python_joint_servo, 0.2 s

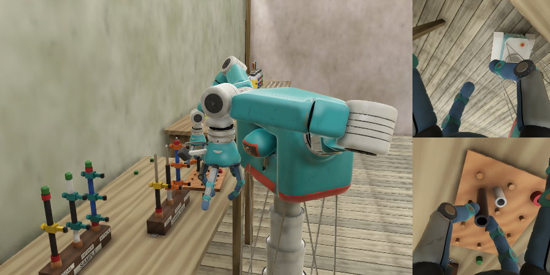R joints 70 125 -124 112 99 -37 -136, 143 -629 99, 0 0 -100, -58 82 0, 12, tips 0 -12 123, 90 0 114, 0 13 123, -85 0 117. L joints 92 90 -71 114 -69 95 5, 389 360 367, 0 0 -100, 75 -66 0, 30, tips 0 22 123, 96 0 109, 0 -22 123, -96 0 108. Torso joints 430. Base. Camera 666 1101 728, -30 -91 -28, -95 32 -2
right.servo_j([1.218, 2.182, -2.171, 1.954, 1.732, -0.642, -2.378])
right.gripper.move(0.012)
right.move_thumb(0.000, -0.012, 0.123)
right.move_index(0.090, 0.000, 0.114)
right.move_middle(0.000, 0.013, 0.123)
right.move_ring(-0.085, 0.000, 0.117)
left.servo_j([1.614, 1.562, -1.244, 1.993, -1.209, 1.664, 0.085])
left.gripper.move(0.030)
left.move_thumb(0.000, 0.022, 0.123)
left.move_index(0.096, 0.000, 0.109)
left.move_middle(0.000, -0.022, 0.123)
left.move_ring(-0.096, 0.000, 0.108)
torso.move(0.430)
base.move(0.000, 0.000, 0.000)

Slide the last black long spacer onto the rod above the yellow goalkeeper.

right.servo_j([1.219, 2.277, -2.040, 2.034, 1.719, -0.782, -2.314])
right.gripper.move(0.000)
right.move_thumb(0.000, -0.004, 0.118)
right.move_index(0.084, 0.000, 0.118)
right.move_middle(0.000, 0.000, 0.116)
right.move_ring(-0.086, 0.000, 0.117)
left.servo_j([1.614, 1.562, -1.244, 1.992, -1.209, 1.663, 0.084])
left.gripper.move(0.031)
left.move_index(0.096, 0.000, 0.108)
